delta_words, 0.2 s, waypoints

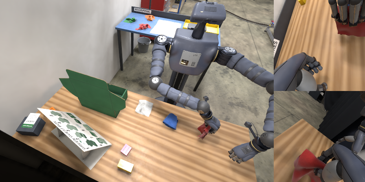R 496 831 398, 2 100 -1, 92 -2 -39, 1, tips 16 39 123, 21 55 125, 4 55 124, -12 51 122, -28 53 109. L 617 848 244, 33 94 10, 90 -34 28, 35, tips 15 -22 124, 21 -72 126, 4 -72 126, -12 -72 121, -28 -74 109. Base. Camera 962, 2 76 65, 100 -2 0

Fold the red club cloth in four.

R left 4 up 2 near 3 tipnear 1 cw 11 close 1t500506498i500494498m499500500r500501500l500501500 L left 1 open 1t500500500i500500500m500500500r500500500l500500500 B500500500
